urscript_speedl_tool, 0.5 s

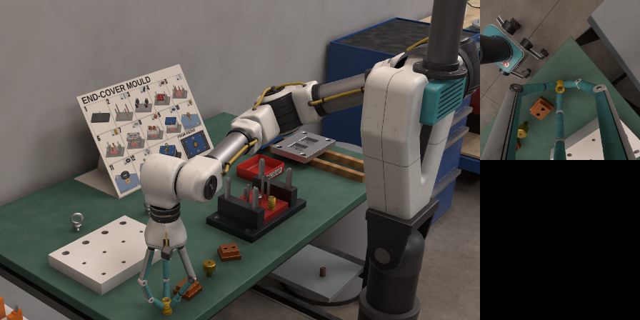R -130 856 1138, 0 100 0, -92 0 38, 15, tips 0 -13 199, 12 6 200, -12 6 200. Base. Camera 1735, 1 42 91, 100 -3 0

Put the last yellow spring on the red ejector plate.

speedl(in_tool([0.002, 0.001, -0.118, 0.00, 0.00, 0.00]), a=5)
rq_move(254)
set_thumb([0.000, 0.000, 0.000])
set_index([0.000, 0.000, 0.000])
set_middle([0.000, 0.000, 0.000])
set_base([0.000, 0.000, 0.000])
